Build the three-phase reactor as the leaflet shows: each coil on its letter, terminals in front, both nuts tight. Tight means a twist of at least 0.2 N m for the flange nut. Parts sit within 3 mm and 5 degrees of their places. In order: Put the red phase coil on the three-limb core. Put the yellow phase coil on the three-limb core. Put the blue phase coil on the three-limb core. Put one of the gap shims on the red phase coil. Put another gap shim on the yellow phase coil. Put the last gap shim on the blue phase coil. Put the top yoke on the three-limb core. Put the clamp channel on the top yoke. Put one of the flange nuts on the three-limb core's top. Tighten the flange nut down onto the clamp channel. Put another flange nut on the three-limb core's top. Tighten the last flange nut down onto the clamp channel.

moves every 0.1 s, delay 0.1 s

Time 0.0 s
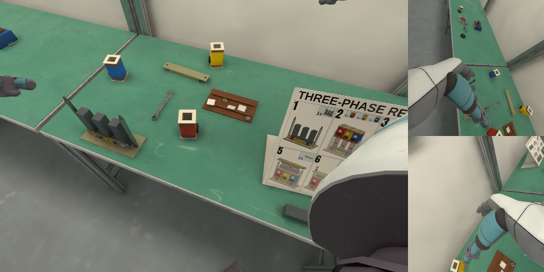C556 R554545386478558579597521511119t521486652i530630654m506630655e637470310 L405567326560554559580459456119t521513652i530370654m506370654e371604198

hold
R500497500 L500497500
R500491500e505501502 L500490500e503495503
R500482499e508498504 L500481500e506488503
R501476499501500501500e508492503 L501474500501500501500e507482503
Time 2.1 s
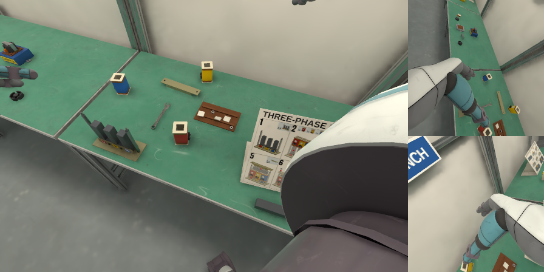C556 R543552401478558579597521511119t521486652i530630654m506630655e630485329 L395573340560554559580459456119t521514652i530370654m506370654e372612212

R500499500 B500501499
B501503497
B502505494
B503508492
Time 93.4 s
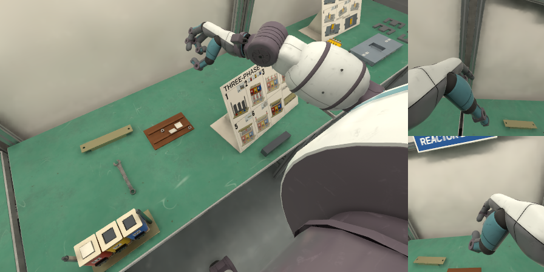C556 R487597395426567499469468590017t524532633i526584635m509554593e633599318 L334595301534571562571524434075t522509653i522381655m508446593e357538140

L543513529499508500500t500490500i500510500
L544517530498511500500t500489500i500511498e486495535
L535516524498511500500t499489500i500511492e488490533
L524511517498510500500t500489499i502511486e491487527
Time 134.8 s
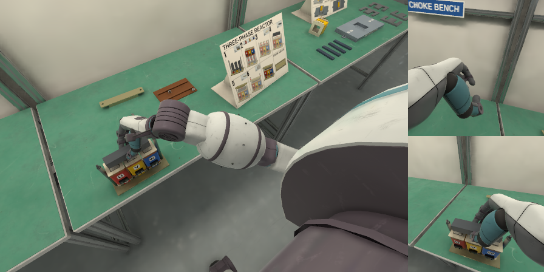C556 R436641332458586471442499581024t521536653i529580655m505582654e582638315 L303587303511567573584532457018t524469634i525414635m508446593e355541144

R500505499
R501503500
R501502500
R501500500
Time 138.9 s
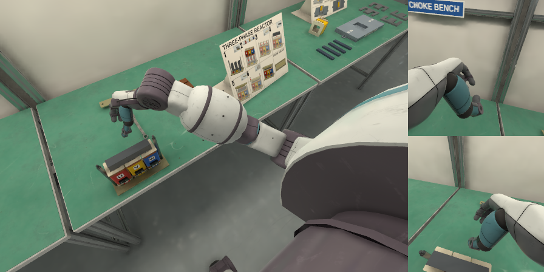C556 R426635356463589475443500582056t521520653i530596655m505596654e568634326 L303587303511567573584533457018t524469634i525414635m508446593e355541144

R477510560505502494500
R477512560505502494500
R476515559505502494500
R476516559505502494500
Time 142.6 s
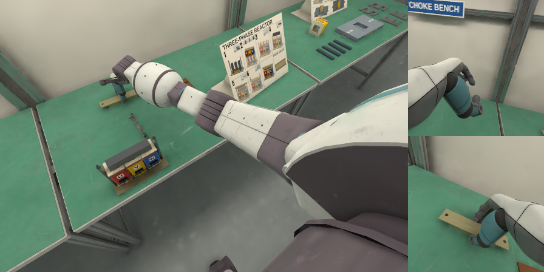C556 R395677429483598491448499586036t521530654i530586655m505586655e510611344 L303587303511567573584533457018t524469634i525414635m508446593e355541144

Rt503528491i499480495m501493496
hold
Rt503528491i499478494m500489496
Rm500489497
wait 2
R500496500
R500491499
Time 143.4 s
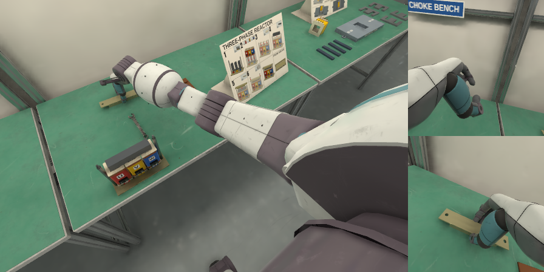C556 R395677429483598491448499586034t521531653i530585654m506586654e510611344 L303587303511567573584533457018t524469634i525414635m508446593e355541144

R500484499
R501478496
R506470487e520503505
R510465476e529508504
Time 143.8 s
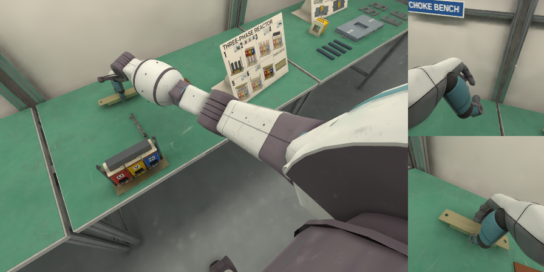C556 R395672428483598491448499586034t521531653i530585655m506586654e513611344 L303587303511567573584533457018t524469634i525414635m508446593e355541144

R515463465e535513500
R518466455499499499500e538515497
R521468449499498499500e537515495
R521470447e535513494
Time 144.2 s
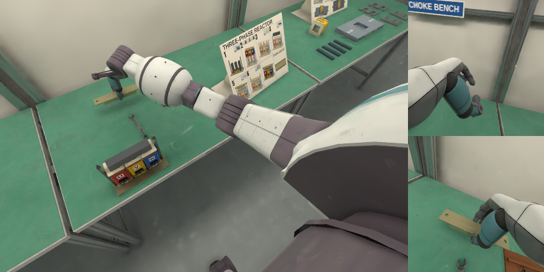C556 R401657414484598492448498585034t521531653i530585655m506586654e527616345 L303587303511567573584533457018t524469634i525414635m508446593e355541144

R521473446499498500500e532511493
R521476445e529510493
R522477445498498499500
R522478445498498499500
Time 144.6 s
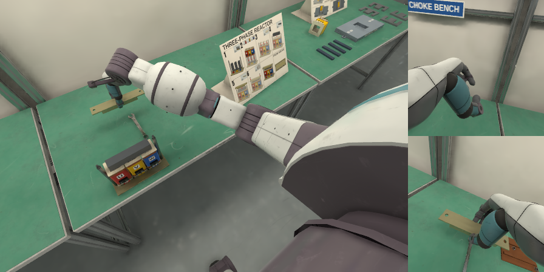C556 R411646391483598493446497584034t521531653i530585655m506586654e542622342 L303587303511567573584533457018t524469634i525414635m508446593e355541144

R522479444499498499500
R522480444499498499500
R522481444499498499500e517506493
R522482443499498499500e515505493
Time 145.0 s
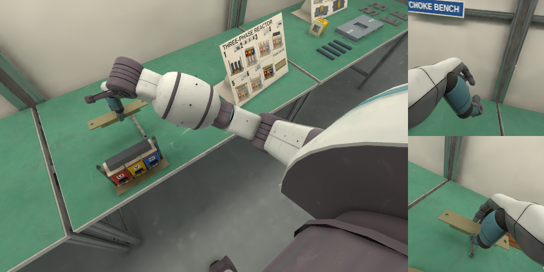C556 R421637367484598492444497583034t521531653i530585655m506585654e552627337 L303587303511567573584533457018t524469634i525414635m508446593e355541144

R523486442499498499500e513507490
R522489444499498499500e510509488
R519497451e509510488
R515504461e508509488
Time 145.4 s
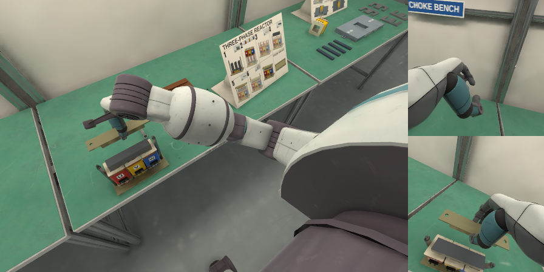C556 R431631343484598492442497582034t521531653i530585655m506585654e559630333 L303587303511567573584533457018t524469634i525414635m508446593e355541144

R509510476e508507490
R504512488
R501508495
R500503499499499499500
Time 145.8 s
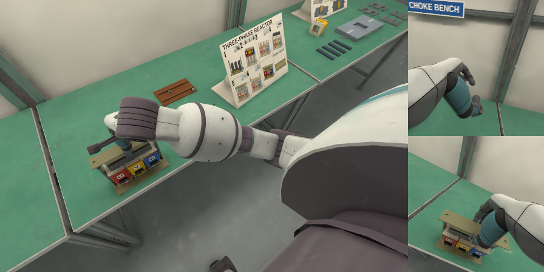C556 R436635331485598491442498581034t521531653i530585655m506585654e562633328 L303587303511567573584533457018t524469634i525414635m508446593e355541144

R500499500
hold
hold
hold
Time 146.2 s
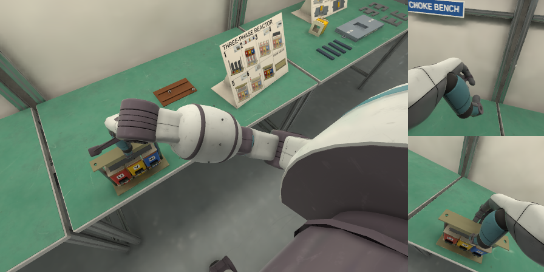C556 R436636331486599491441499581034t521531653i530585655m506585654e563633328 L303587303511567573584533457018t524469634i525414635m508446593e355541144

R500500500
R500502500
R500503500500500501500
R500503500
R500504500
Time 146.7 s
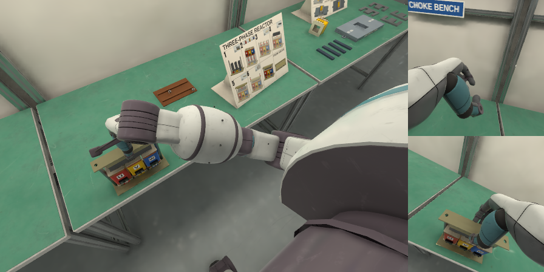C556 R436637331485598490441499581034t521531653i530585655m506585654e564634327 L303587303511567573584533457018t524469634i525414635m508446593e355541144

R500504500500501501500t502529491i500480494
R501504500
R501503500
R500503500
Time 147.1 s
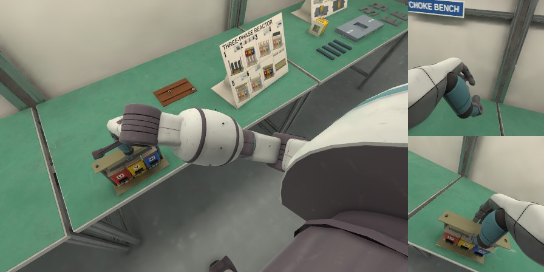C556 R436639331484598491442498581034t521531653i530585655m506585654e565634326 L303587303511567573584533457018t524469634i525414635m508446593e355541144

R500503500
R500499500
hold
R500499500
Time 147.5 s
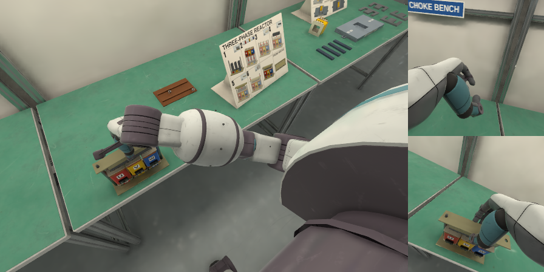C556 R436640331484598491442498581034t521531653i530585655m506585654e565635326 L303587303511567573584533457018t524469634i525414635m508446593e355541144

hold
hold
hold
R499501500500499501500
R499502501
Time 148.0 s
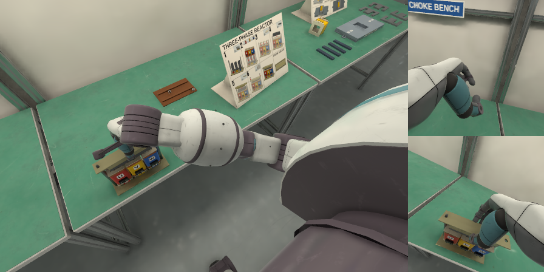C556 R436639331484598491442498581034t521531653i530585655m506585654e565635326 L303587303511567573584533457018t524469634i525414635m508446593e355541144

R500501500
hold
R500498499
hold
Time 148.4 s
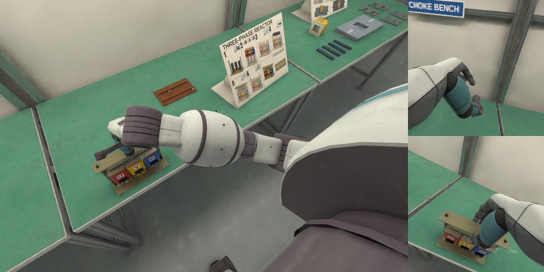C556 R435640331483598491441498581034t521531653i530585655m506586654e566635326 L303587303511567573584533457018t524469634i525414635m508446593e355541144

hold
R501499499
R501499500
hold
hold
R500498501
R500498500
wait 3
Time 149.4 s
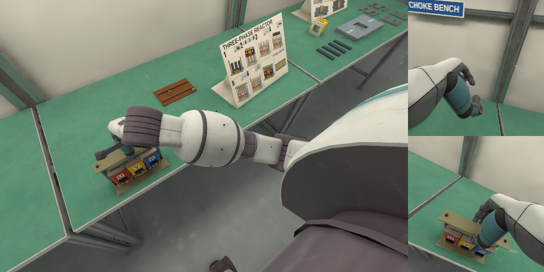C556 R436640331483598491441498581034t521531653i530585655m506586654e566635325 L303587303511567573584533457018t524469634i525414635m508446593e355541144

R500499500
R500500500
R500502500
R500502500500500501500
R501501500
hold
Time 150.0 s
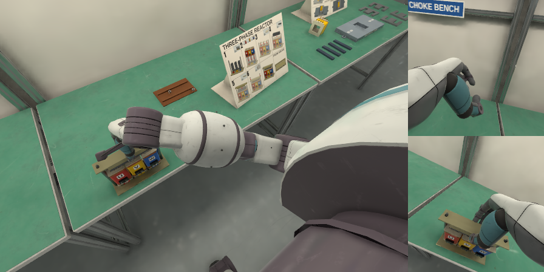C556 R435641331483598490441498581034t521531653i530585655m506586654e566635325 L303587303511567573584533457018t524469634i525414635m508446593e355541144

hold
R500499500
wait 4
Rt504529491m500490496
hold
hold
R500500500t502521495i500486497m501493498
Rt501506499i500496499m500498499
Rt500499500i500501500m500501500
hold
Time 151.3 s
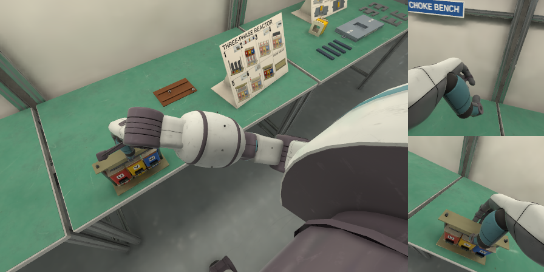C556 R435641331482598490441497581035t521530653i530586655m506586654e567635325 L303587303511567573584533457018t524469634i525414635m508446593e355541144

Rt500499500i500501500m500501500
Rm500501500
Rt500497500i500503500m500503500
Rt500493500i500507500m500507500
Rt500490500i500510500m500509500
Rt500493500i500507500m500506500
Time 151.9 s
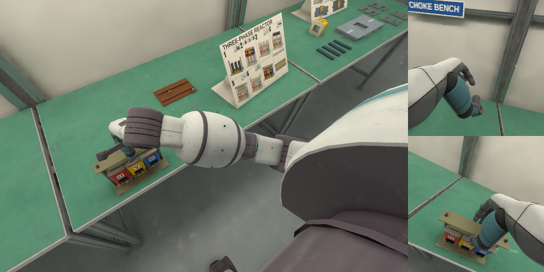C556 R435641331482598490441497581047t521524653i530592655m505592655e567635325 L303587303511567573584533457018t524469634i525414635m508446593e355541144

Rt500497500
hold
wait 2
R500494500
R500486500
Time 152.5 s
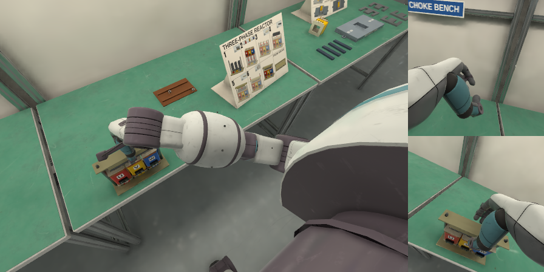C556 R435641331482598490441497581056t521520653i530597655m505596655e567635325 L303587303511567573584533457018t524469634i525414635m508446593e355541144

R500478500
R500475500
R500477500
R500482500 L500500500
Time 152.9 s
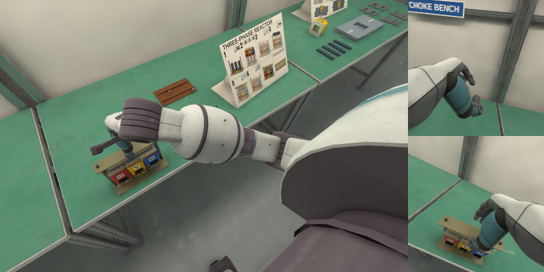C556 R436633331482598491441497581056t521520653i530597655m505596655e563634327 L303587303511567573584533457018t524469634i525414635m508446593e355541144

R500490500
hold
hold
hold
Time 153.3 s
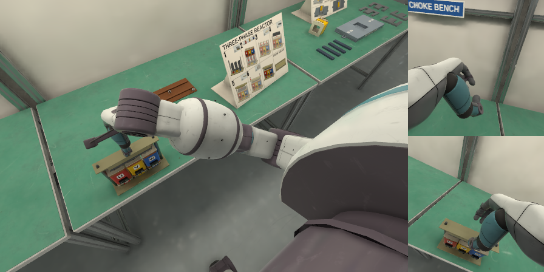C556 R436628331482598490441497581056t521520653i530597655m505596655e560633329 L303587303511567573584533457018t524469634i525414635m508446593e355541144

Rt500499500i499501500m501499500
Rt500492501i497509501m501489496
Rt500480501i495521501m501469475
Rt501476500i494525499m502461451
Rt501476498i494523497m502473451
Rt500483498m502488467
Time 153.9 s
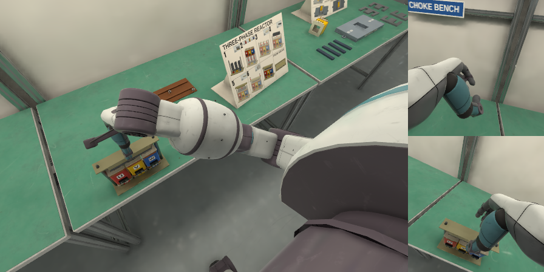C556 R436628331482598490441497581067t521503654i526616656m507566630e560633329 L303587303511567573584533457018t524469634i525414635m508446593e355541144

Rm501497484
hold
Rm500500495
Rm500500498
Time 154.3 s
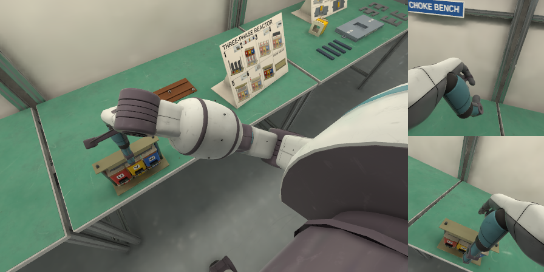C556 R436628331482598491441497581084t521486652i522628653m509554595e560633329 L303587303511567573584533457018t524469634i525414635m508446593e355541144

Rt500506502i500499501
R501497506500501500500t500510501i499495501
R504495514t500512501i499492501
R507499526500504499500t500512500i500491501e509492508
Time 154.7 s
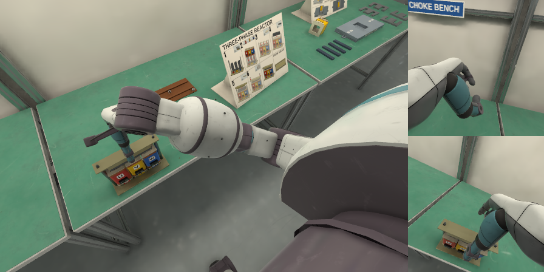C556 R436627333482598491442497581076t521493653i521625654m509554593e560633329 L303587303511567573584533457018t524469634i525414635m508446593e355541144

R510506537501508499500t500511500i500490500e513493507
R513511545501514499500t500511500i500490500e510496503
R514516548501520498500t500510499i500489500e504501499
R514516550501525497500t501510495i500489498e496502498
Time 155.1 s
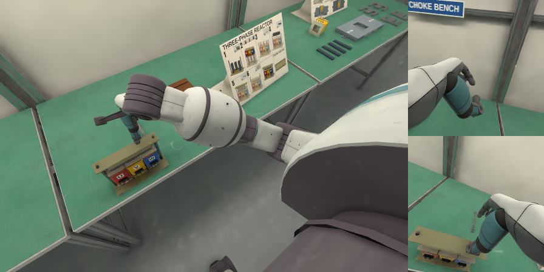C556 R440630349483598494455498589055t521507653i521612654m509554593e565630332 L303587303511567573584532457018t524469634i525414635m508446593e355541144

R514518550501527496500t502511487i501489492e490503498
R513520550501528496500t503511482i502490486e485504498
R513521550501529496500t502507486i503491483e482503499
R513520550501529496500t501506491i503491488e479502501
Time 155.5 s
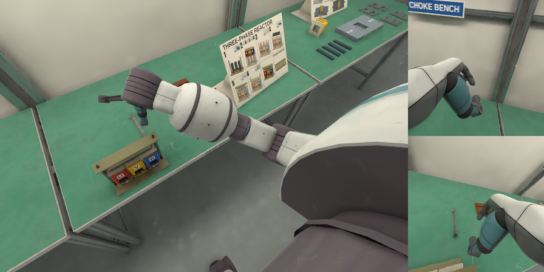C556 R446639372486599499494500600033t524522639i523596644m509554593e561632331 L303587303511567573584533457018t524469634i525414635m508446593e355541144

R513521550501528496500t500507497i502491494e476500502
R513523549500528496500t500510499i501490499e474500503
R513521550500528496500t500509500i501489500e471497505
R513523549499528496500i500495500e468495506
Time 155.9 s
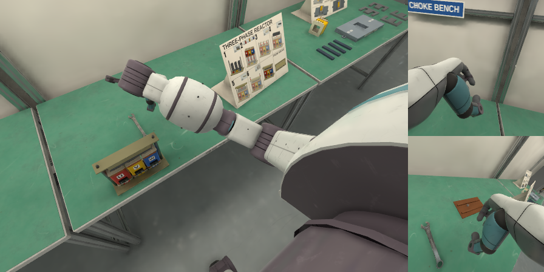C556 R452648394492600502536501593019t524530634i525585635m509554593e552632331 L303587303511567573584533457018t524469634i525414635m508446593e355541144

R513524549499528496500t500504500i501495500e466492508
R512526548499527496500t500503500i500499500
R512527547499525497500t500498499i501495499m500500499
R511527542500519498500i500499500m500501500
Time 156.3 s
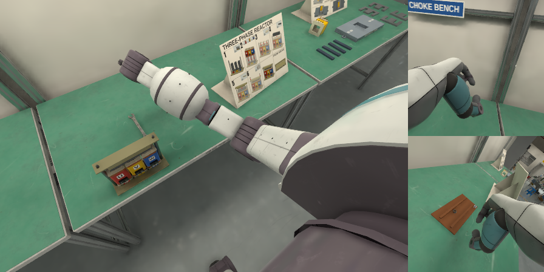C556 R458659415498600500570501571010t524536634i526579635m509554593e537629334 L303587303511567573584533457018t524469634i525414635m508446593e355541144

R510528537500513499500t500500499i500499500m500501500
R507526526501507499500t500504500m500500501
R504521515501503499500
R501513505t500502500i500497499
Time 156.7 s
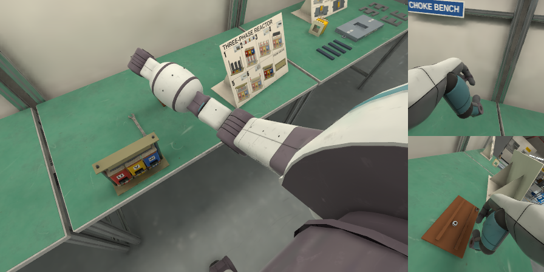C556 R462671429499600499581501558009t524536633i526578635m509555593e527624337 L303587303511567573584533457018t524469634i525414635m508446593e355541144

Rt500506498i501492497m500500497
Rt500501500i500501500m500500499
R500500500i500503501
Ri499505502m500500502
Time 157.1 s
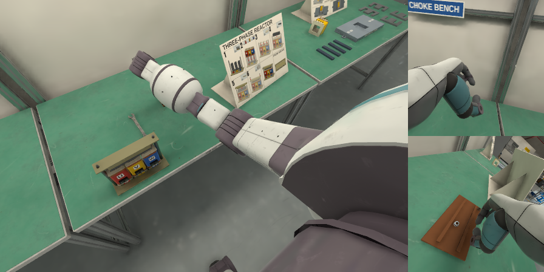C556 R462673430500600500581501558004t524540632i527575634m509554592e526624337 L303587303511567573584533457018t524469634i525414635m508446593e355541144

R496501505501503501500m500500501
R491502512501506501500
R487504518500511500500
R485506520500515500500
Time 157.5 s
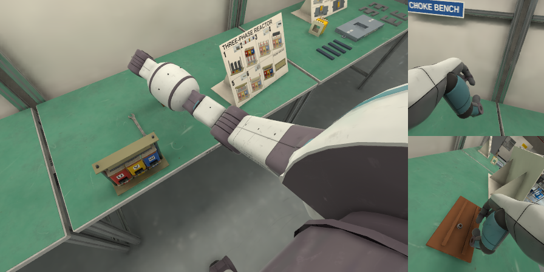C556 R459674434499600500585501552007t524539633i526578635m509554593e522622338 L303587303511567573584533457018t524469634i525414635m508446593e355541144

R486508516501514500500
R490510511501510500500
R495510507501506500500
R499507503
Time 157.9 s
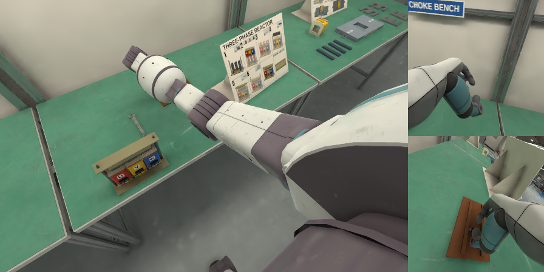C556 R455678440498600500593502536007t524539633i526578635m509554593e505610342 L303587303511567573584532457018t524469634i525414635m508446593e355541144

R500506500
R500505500
R500503500
R500503500
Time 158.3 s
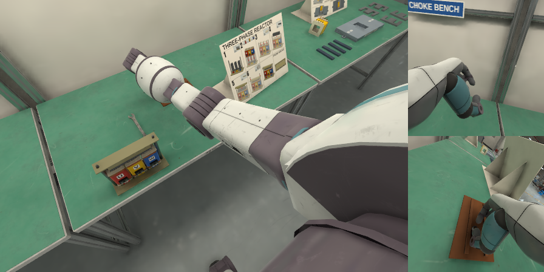C556 R454680440498600500594501535007t524539633i526578635m509554593e502608342 L303587303511567573584533457018t524469634i525414635m508446593e355541144

R500503500
R500502500
R500501500
Rt500502500i500499500
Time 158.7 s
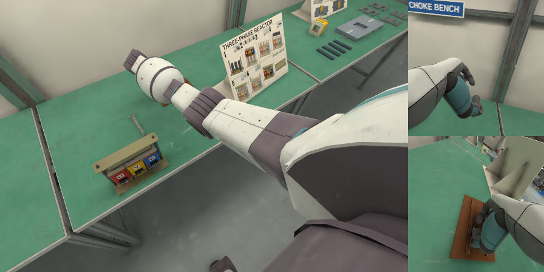C556 R454681440498600501594501535007t524539633i526578635m509554593e502608342 L303587303511567573584533457018t524469634i525414635m508446593e355541144

Rt500505500i501495500
Rt500505500
Ri501495500
Rt500503500i501495500
